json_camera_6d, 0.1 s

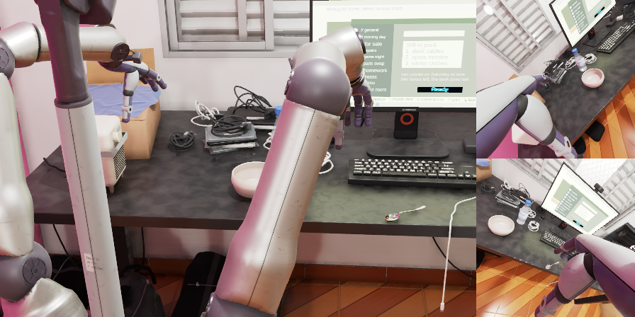R 233 -58 1479, 5 90 43, 36 -42 83, 106, tips 16 -12 136, 28 115 137, 6 116 138, -18 116 134. L -237 -123 1640, 5 90 43, -37 42 -83, 106, tips 17 12 136, 33 -153 112, 5 -158 122, -22 -161 106. Camera 1675, -5 -90 -43
{"right": {"position": [0.233, -0.058, 1.479], "rotation": [-0.930, -0.119, 0.347, 0.364, -0.419, 0.832], "gripper": 0.106, "thumb": [0.016, -0.012, 0.136], "index": [0.028, 0.115, 0.137], "middle": [0.006, 0.116, 0.138], "ring": [-0.018, 0.116, 0.134]}, "left": {"position": [-0.237, -0.123, 1.640], "rotation": [0.930, 0.120, -0.349, -0.366, 0.420, -0.831], "gripper": 0.106, "thumb": [0.017, 0.012, 0.136], "index": [0.033, -0.153, 0.112], "middle": [0.005, -0.158, 0.122], "ring": [-0.022, -0.161, 0.106]}}

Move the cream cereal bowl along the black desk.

{"right": {"position": [0.233, -0.058, 1.479], "rotation": [-0.930, -0.119, 0.347, 0.364, -0.419, 0.832], "gripper": 0.106, "thumb": [0.016, -0.012, 0.136], "index": [0.028, 0.115, 0.137], "middle": [0.005, 0.116, 0.138], "ring": [-0.018, 0.116, 0.134]}, "left": {"position": [-0.237, -0.123, 1.640], "rotation": [0.930, 0.120, -0.349, -0.366, 0.420, -0.831], "gripper": 0.106, "thumb": [0.017, 0.012, 0.136], "index": [0.034, -0.159, 0.106], "middle": [0.005, -0.157, 0.123], "ring": [-0.022, -0.160, 0.106]}}
